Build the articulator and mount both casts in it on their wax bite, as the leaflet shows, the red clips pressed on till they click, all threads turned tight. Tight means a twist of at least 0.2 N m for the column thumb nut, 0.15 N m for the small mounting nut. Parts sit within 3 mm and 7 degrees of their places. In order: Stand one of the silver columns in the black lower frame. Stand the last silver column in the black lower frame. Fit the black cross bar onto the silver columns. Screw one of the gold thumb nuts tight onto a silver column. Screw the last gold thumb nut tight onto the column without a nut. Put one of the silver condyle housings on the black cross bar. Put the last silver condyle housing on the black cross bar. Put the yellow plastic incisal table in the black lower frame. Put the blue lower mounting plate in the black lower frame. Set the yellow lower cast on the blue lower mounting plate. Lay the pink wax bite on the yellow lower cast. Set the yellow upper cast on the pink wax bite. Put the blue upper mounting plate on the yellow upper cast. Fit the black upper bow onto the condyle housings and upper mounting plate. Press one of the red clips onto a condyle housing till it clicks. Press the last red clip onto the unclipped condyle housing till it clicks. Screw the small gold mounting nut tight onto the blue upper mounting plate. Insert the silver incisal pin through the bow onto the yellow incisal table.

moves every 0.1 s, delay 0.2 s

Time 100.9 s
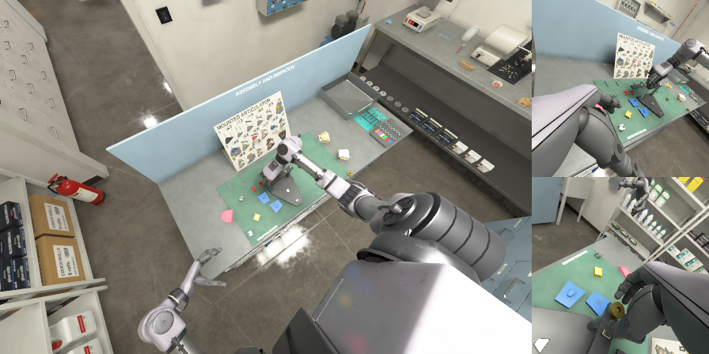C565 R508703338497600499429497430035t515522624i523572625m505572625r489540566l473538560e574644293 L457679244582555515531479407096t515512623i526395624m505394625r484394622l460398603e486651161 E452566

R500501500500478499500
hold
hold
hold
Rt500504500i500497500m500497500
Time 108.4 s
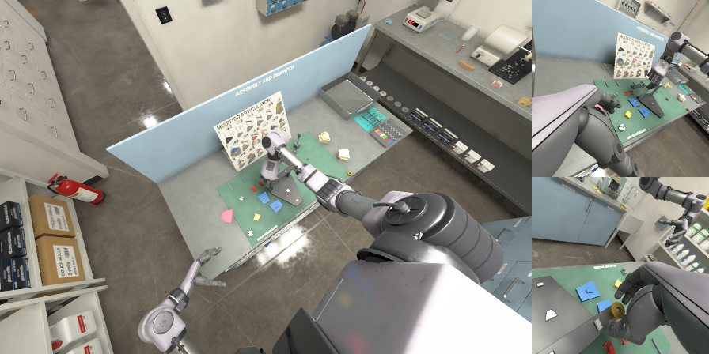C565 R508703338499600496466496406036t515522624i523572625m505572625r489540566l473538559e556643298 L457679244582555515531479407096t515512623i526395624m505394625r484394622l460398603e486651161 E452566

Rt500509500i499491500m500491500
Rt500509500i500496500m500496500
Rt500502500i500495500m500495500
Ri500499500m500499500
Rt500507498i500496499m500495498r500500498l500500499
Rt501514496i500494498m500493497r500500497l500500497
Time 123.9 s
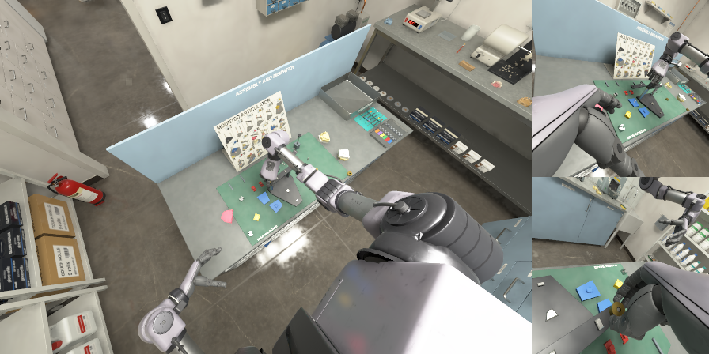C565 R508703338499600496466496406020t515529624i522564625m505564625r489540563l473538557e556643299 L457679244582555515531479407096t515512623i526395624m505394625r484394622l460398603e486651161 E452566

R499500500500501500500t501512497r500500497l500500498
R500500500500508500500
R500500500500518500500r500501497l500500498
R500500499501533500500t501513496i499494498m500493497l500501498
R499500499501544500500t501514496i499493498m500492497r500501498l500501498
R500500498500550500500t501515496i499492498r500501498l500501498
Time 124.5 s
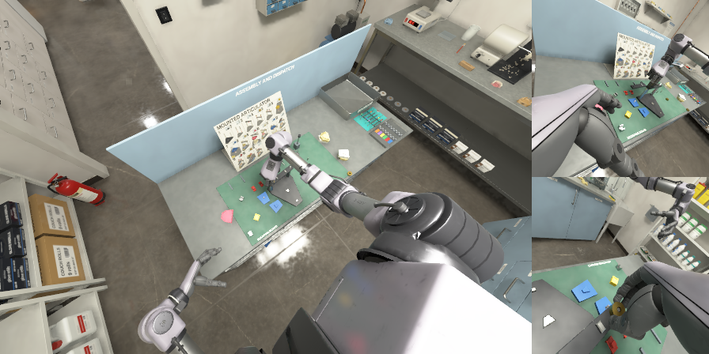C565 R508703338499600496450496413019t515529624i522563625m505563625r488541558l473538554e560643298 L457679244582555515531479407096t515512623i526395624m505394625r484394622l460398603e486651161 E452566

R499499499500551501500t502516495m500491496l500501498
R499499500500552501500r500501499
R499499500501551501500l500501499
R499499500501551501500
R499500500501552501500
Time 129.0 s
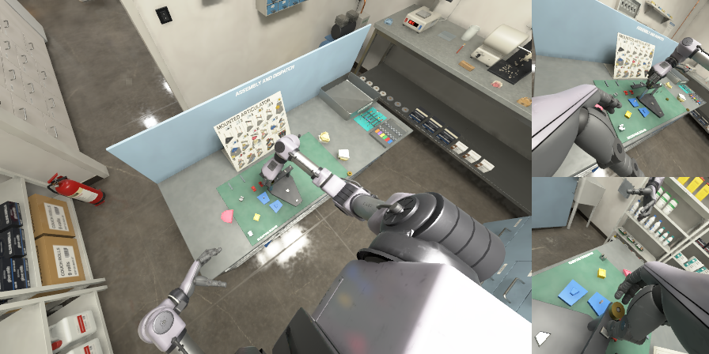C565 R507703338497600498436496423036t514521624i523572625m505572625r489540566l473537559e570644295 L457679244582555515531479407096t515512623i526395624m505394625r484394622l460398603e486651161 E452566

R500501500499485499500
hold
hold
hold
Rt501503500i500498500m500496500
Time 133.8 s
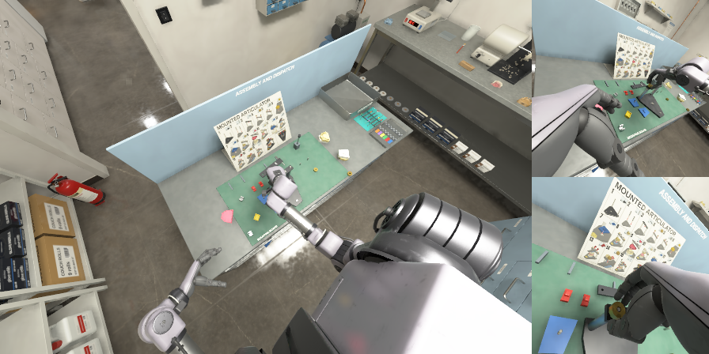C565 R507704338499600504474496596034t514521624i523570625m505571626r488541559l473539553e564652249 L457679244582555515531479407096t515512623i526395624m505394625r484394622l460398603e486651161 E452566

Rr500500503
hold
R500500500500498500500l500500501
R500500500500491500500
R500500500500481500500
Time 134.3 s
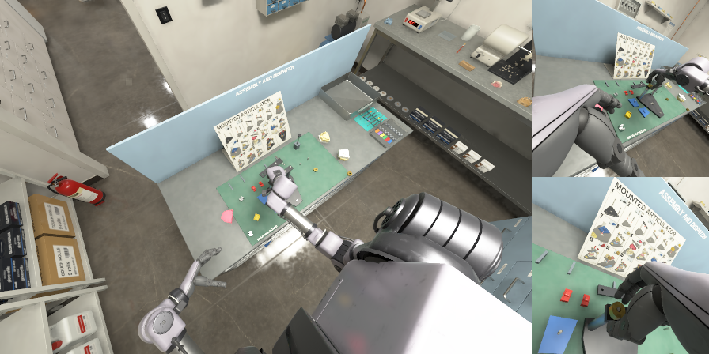C565 R507704338499600504474496596036t515521624i523572625m505572626r489540566l473538559e564652249 L457679244582555515531479407096t515512623i526395624m505394625r484394622l460398603e486651161 E452566

R501499500500468500500
R500498500500457500500
R501498501500450501500
R501498501499449501500
R502498501499448500500
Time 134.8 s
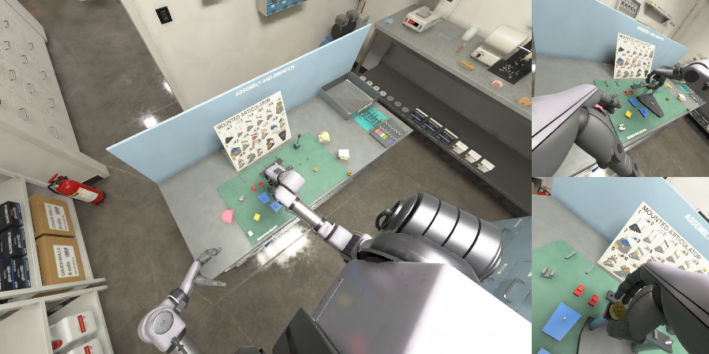C565 R507704338499600503443496582036t515521624i523572625m505572626r489540566l473538559e574651255 L457679244582555515531479407096t515512623i526395624m505394625r484394622l460398603e486651161 E452566

R501498501499448500500
R500498501498449501500
R500498502498450501500
R500498502499450501500
R500500501499451500500
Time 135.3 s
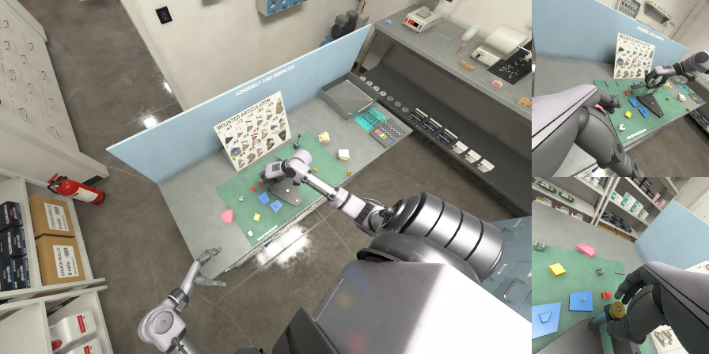C565 R507704338497600501400497496036t515521624i523572625m505572626r489540566l473538559e585645281 L457679244582555515531479407096t515512623i526395624m505394625r484394622l460398603e486651161 E452566

R500500501499460500500
R500501500499472500500
R501501500499485499500
hold
hold
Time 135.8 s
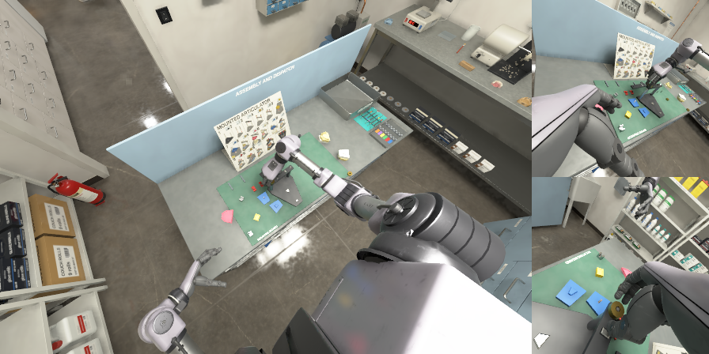C565 R507703338497600498427496432036t515521624i523572625m505572626r489540566l473538559e570643295 L457679244582555515531479407096t515512623i526395624m505394625r484394622l460398603e486651161 E452566

Rt501499500
Rt501501500i500499500m500498500
Rt500504500i500495500m500494500
Rt500508500i499492500m500491500
Rt500509500i500495500m500494500
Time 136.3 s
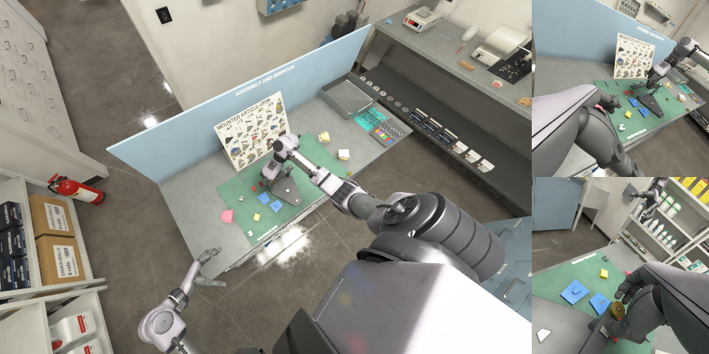C565 R507703338498600497433497426035t515522624i523572625m505572626r489540566l473538559e568643296 L457679244582555515531479407096t515512623i526395624m505394625r484394622l460398603e486651161 E452566

Rt500503500i500495500m500494500
Rt500499500i500498500m500498499
Rt500505499i500496499m500495498r500500499l500500499
Rt501512497i500494498m500493497r500500497l500500497
Rt501517495i499492498m500491497
Rr500500497
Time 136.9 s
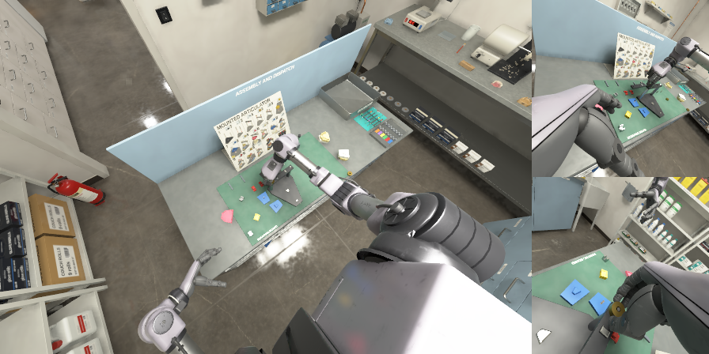C565 R507704338498600497433496426022t515528624i522565625m505564626r489540566l473538559e568643296 L457679244582555515531479407096t515512623i526395624m505394625r484394622l460398603e486651161 E452566

Rt501516495i499492498m500490496r500500497l500500498
Rl500500498
R500500500500501500500r500500497l500500498
R500500500500509500500r500501497l500500498
R500500501500520500500
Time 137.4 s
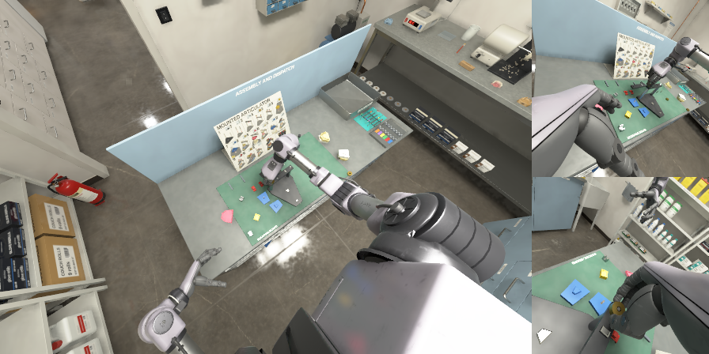C565 R508704338498600497432496426019t515530624i522564625m505564626r489540561l473538555e568643296 L457679244582555515531479407096t515512623i526395624m505394625r484394622l460398603e486651161 E452566

R500500501500536500500r500501498l500501498
R500499500501551500500
R500499500501558500500r500501498l500501498
R500499500501561501500
R500499500501560501500
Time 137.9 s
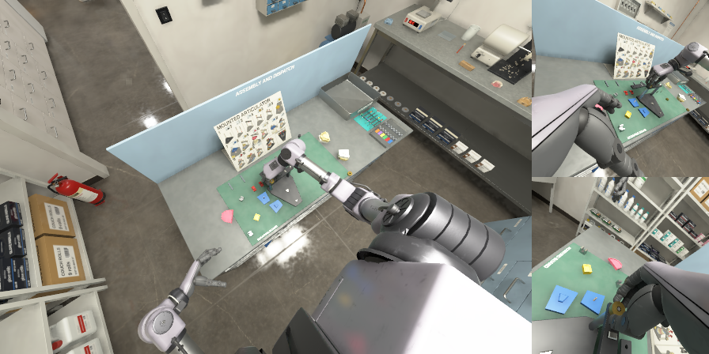C565 R507704338498600498406497465018t515530624i522564625m505564626r488541558l473538553e581644289 L457679244582555515531479407096t515512623i526395624m505394625r484394622l460398603e486651161 E452566

R500499499501560501500r500501499l500501499
R500500499501561500500
R499501499501559499500
R500501499502545499500
R501502500502530499500
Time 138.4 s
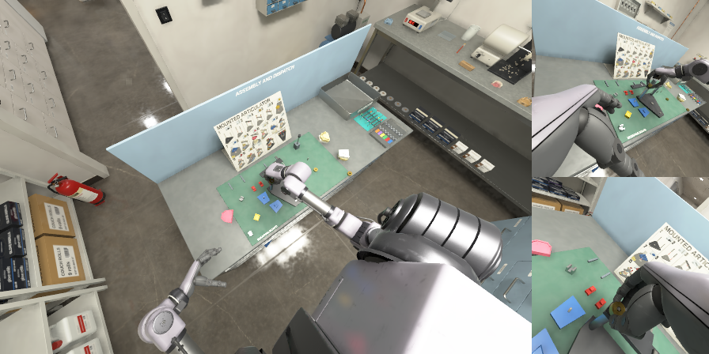C565 R507703338497600501425497567019t515530624i522564625m505564626r488542556l472539551e579650261 L457679244582555515531479407096t515512623i526395624m505394625r484394622l460398603e486651161 E452566

R502501500501515499500
hold
R502501500500501499500
hold
hold
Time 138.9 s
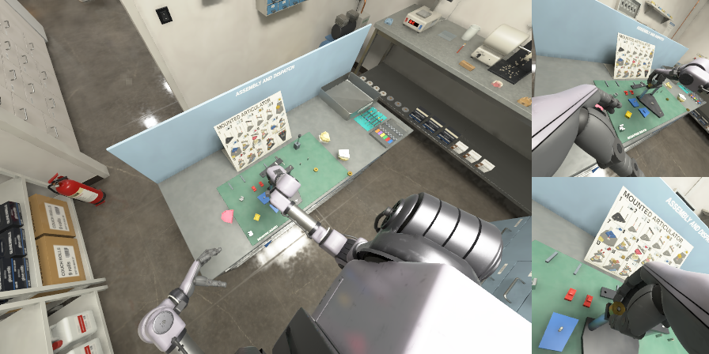C565 R507704338498600504464496593019t515530624i522564625m505564626r488543556l472540551e568652250 L457679244582555515531479407096t515512623i526395624m505394625r484394622l460398603e486651161 E452566

Rt501512497i500494498m500493497
Rt500504499i500498499m500497499
Rt500499500i500501500m500501500
hold
Rt500499500i500501500m500501500
Rm500501500
Rt500497500i500502500m500503500
Rt500493500i501507500m500507500r500499503l500499502
Rt500493500i501507500r500498506l500499504
Rt500496500r500498508l500499504
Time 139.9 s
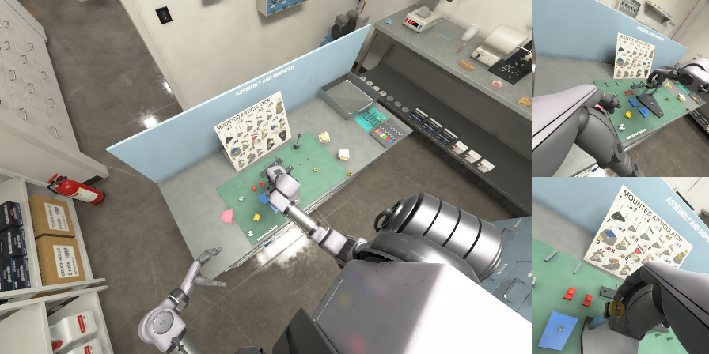C565 R507704338498600504464496593024t515528624i522567625m505566626r488543556l472540551e567652250 L457679244582555515531479407096t515512623i526395624m505394625r484394622l460398603e486651161 E452566

Ri500501500m500501499l500499505
Ri500499500r500499504l500499505
Rr500500503
hold
Rl500500501
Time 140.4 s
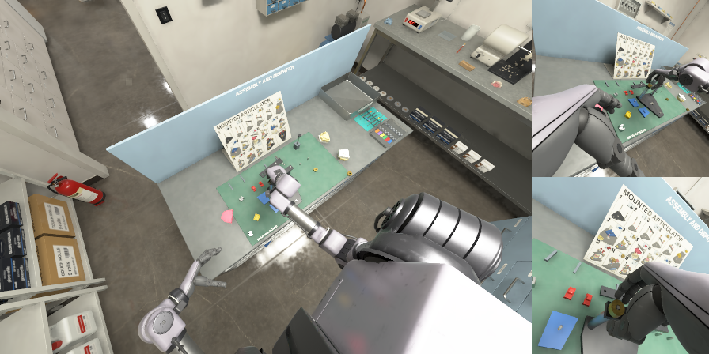C565 R507704338499600504464496593036t515522624i523573625m505572625r489540564l473538557e567652250 L457679244582555515531479407096t515512623i526395624m505394625r484394622l460398603e486651161 E452566

R500499500500496500500
R500499499500493500500
hold
R501500500500498500500
hold
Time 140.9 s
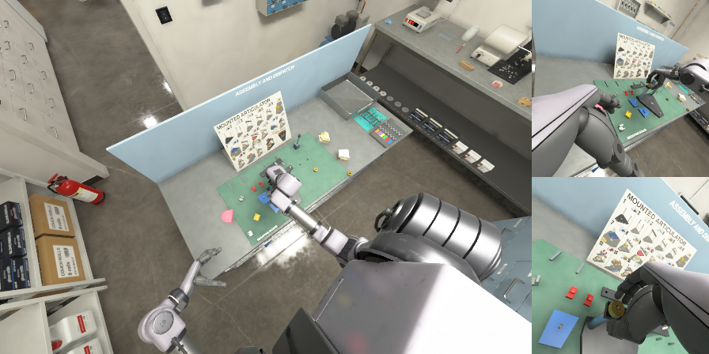C565 R507704338498600503459496591036t515522624i523572625m505572625r489540566l473538559e569652251 L457679244582555515531479407096t515512623i526395624m505394625r484394622l460398603e486651161 E452566

hold
Rt500501500i500498500m500499500
Rt500505500i499494500m500496500
Rt500508500i499491500m500492500
Rt500510500i499494500m500490500
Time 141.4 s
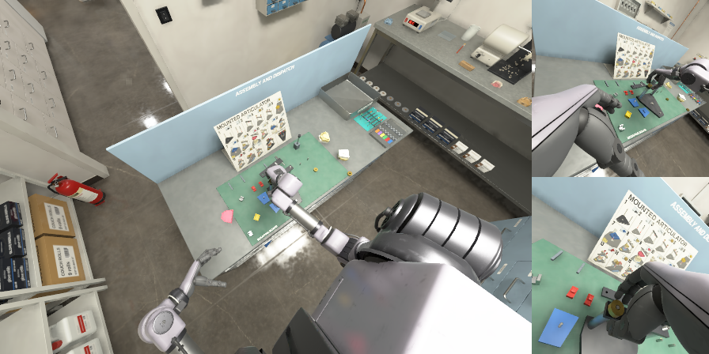C565 R507704338498600504458496591035t515522624i523571625m505572625r489540566l473538559e569652251 L457679244582555515531479407096t515512623i526395624m505394625r484394622l460398603e486651161 E452566

Rt500503500i500499499m500496500
R500500499i500500499m500498500
Rt500504499i499494499m500498499r500500499
Rt501511497i499490499m500495498r500500497l500500498
Ri499491498
Rt501512497i499491498m500494498r500500497l500500497
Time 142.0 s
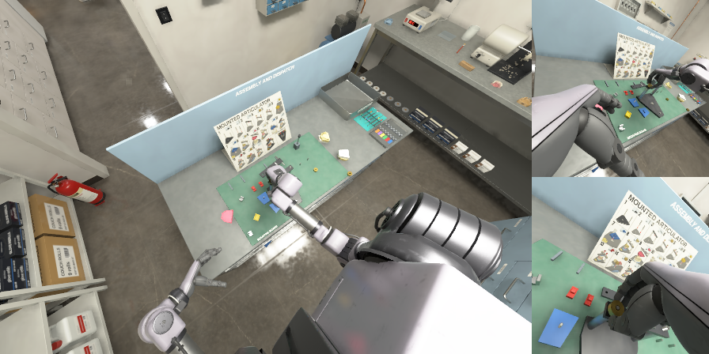C565 R507703338498600504458496591022t515529624i522567625m505565625r489540566l473538559e569652251 L457679244582555515531479407096t515512623i526395624m505394625r484394622l460398603e486651161 E452566

Rt502513496i499490497m500493497r500500497
Rt502514495l500500498
Rm500493497r500500497l500500498
R501501500500503500500t502514496i499489497r500501497l500500498
R501501500500505500500l500500498
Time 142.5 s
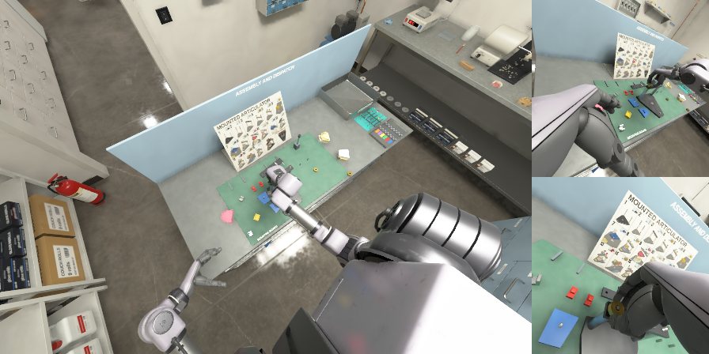C565 R507704338498600504458496591019t515531624i522566626m505564625r489540561l473538556e569652251 L457679244582555515531479407096t515512623i526395624m505394625r484394622l460398603e486651161 E452566

Rr500501497l500501498
hold
hold
Rt501507498i500495499m500497499
Rt500499500i500499500m500500501r500500501l500499501
Ri500501500m500501500
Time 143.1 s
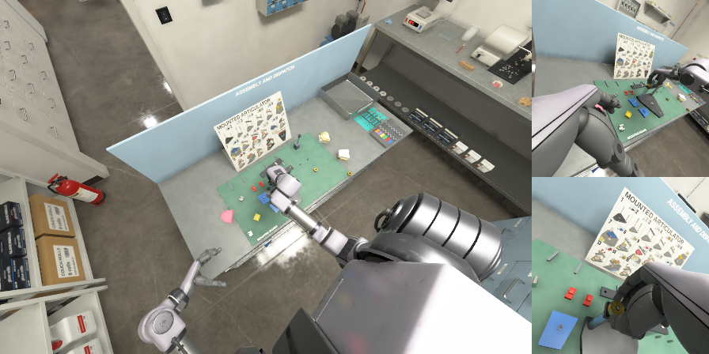C565 R507704338498600504462496592020t515530624i522566626m505564625r488542557l473538553e568652250 L457679244582555515531479407096t515512623i526395624m505394625r484394622l460398603e486651161 E452566

hold
Rt500499500i500501500m500501499
R500501500i500501500m500501500
Rt500495500i500505500m500505500r500500501
Rt500494500i501507499m500507500r500499504l500500503
Rt500494500i500505499m500505500r500499505l500500504
Ri500501499r500499506l500500504
Ri500499500r500499505l500500503
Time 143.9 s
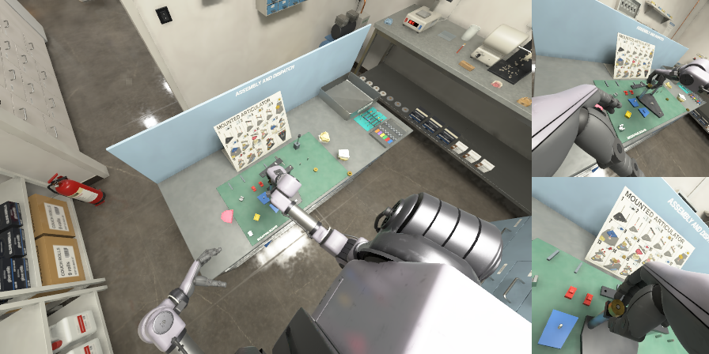C565 R507704338498600504462496592031t515525624i523571626m505570625r488541559l473538554e568652250 L457679244582555515531479407096t515512623i526395624m505394625r484394622l460398603e486651161 E452566

hold
hold
hold
R500500501500498500500
R499500501500495500500
R499499501500494500500
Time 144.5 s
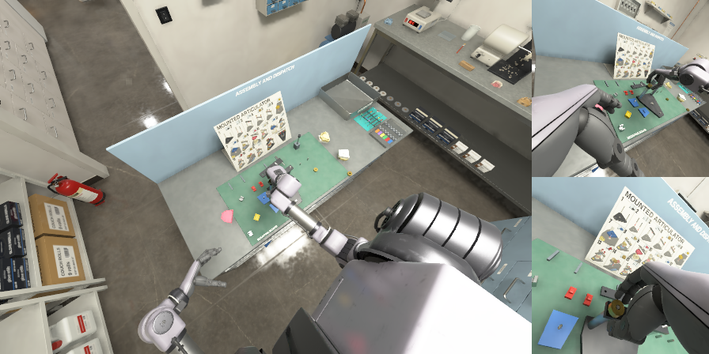C565 R507704338498600504462496592036t515522624i523573625m505572625r489540566l473538559e568652250 L457679244582555515531479407096t515512623i526395624m505394625r484394622l460398603e486651161 E452566

R499499500500496500500
R500500500
hold
hold
Rt500502500i500497500m500497500
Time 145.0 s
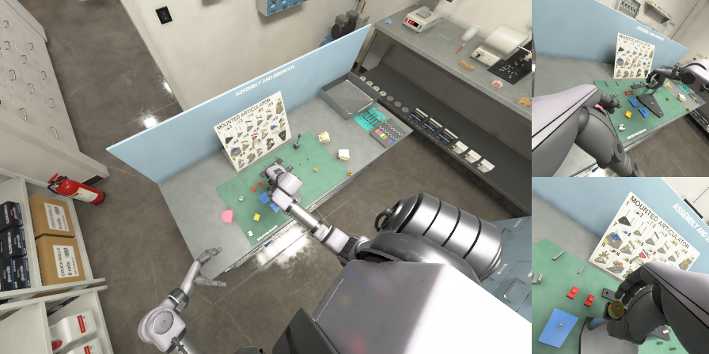C565 R507704338498600504456496590036t515522624i523573625m505572625r489540566l473538559e570652252 L457679244582555515531479407096t515512623i526395624m505394625r484394622l460398603e486651161 E452566

Rt500506500i499493500m500494500
Rt500509500i499490500m500491500
Rt500501500i500499500m500500501
Rt501506499i500497499m500498499r500500499l500500499
Rt501511497i500495498m500496498r500500497l500500497
Rt502517496i499491498m500491497
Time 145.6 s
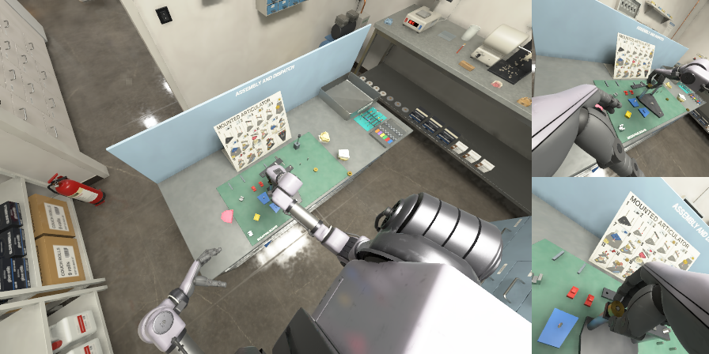C565 R507704338498600504456496590024t515527624i522566625m505566625r489540566l473538559e570652252 L457679244582555515531479407096t515512623i526395624m505394625r484394622l460398603e486651161 E452566

Rr500500497
Rr500500497l500500498
Rt502509498i500494499m500497500l500500498
Rm500497499r500500497l500500498
Rr500501497l500501498
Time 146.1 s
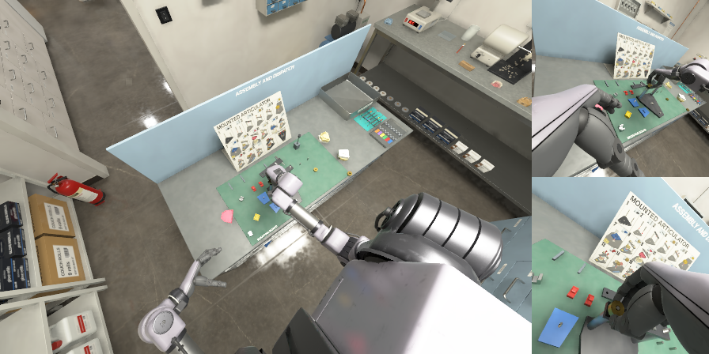C565 R507704338498600504456496590019t514530624i522565625m505563624r489540562l473538556e570652252 L457679244582555515531479407096t515512623i526395624m505394625r484394622l460398603e486651161 E452566

Rl500501498
R500501500
Rr500501498l500501498
R500501501
Rt502512497l500501499
R500501500t502514496i499493498m500496499r500502499l500501499
Rt502516495i499492497m500496498
R500501500500503500500t502515495
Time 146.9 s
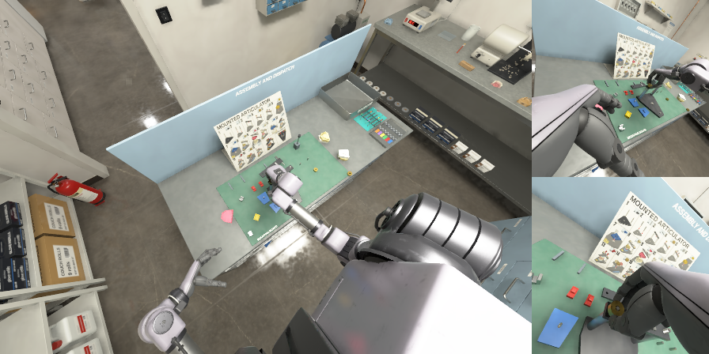C565 R507704338498600504456496590019t515530624i522564625m505563624r488542556l472540551e570652252 L457679244582555515531479407096t515512623i526395624m505394625r484394622l460398603e486651161 E452566

R500501500500508500500t502517495i499491497m500494498
R499501500500512500500
R500500501500515500500
R500500501500517500500
R500501501500517499500
R500501501500516499500
